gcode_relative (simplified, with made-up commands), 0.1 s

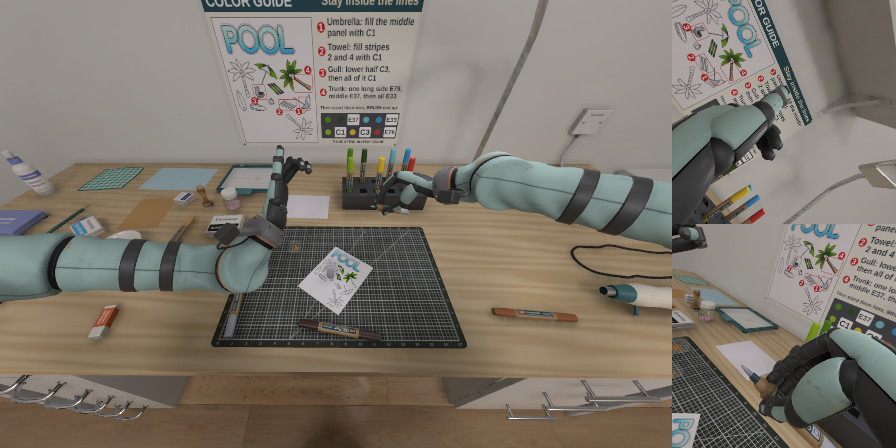R 647 -100 131, 0 56 -83, 88 39 26, 11, tips 13 26 105, 20 49 105, 5 49 106. L 606 36 236, 18 -87 46, -95 -28 -15, 0, tips 54 -80 67, 19 -57 82, 4 -59 87. Base. Head 0 23. Camera 275 0 432, 72 0 -69, 0 -100 0

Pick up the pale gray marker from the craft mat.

T1 G91 G1 X1.3 Y1.3 Z9.1 A4.4 B0.8 C0.5 S0.0
